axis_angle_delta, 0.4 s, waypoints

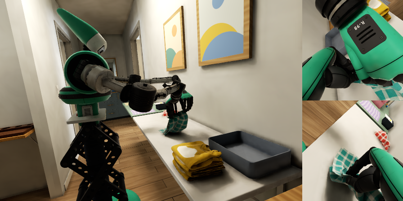R 463 -97 146, 0 -1 -100, -3 100 -1, 0, tips 15 36 124, 21 51 126, 8 51 126, -13 47 122, -27 49 109. L 556 -113 173, 1 0 -100, -6 100 0, 0, tips 16 -42 125, 22 -53 126, 4 -48 125, -12 -47 122, -27 -49 110. Base. Camera 101 -948 408, 27 95 -16, 95 -29 -9

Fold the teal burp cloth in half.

right position: 0.0 3.2 3.6; rotation: -0.87 0.11 0.48 0.1; thumb: 0.5 3.9 -2.1; index: -0.2 -2.2 -1.1; middle: -0.4 -1.3 -0.7; ring: 0.0 0.1 0.0; little: 0.0 0.1 0.0
left position: 0.0 3.5 3.6; rotation: -0.18 0.97 -0.17 0.2; thumb: 0.5 -3.8 -2.2; index: -0.3 2.5 -1.2; middle: 0.1 1.1 -0.6; ring: 0.0 -0.1 0.0; little: 0.0 0.0 0.0
base: 0.0 0.0 0.0
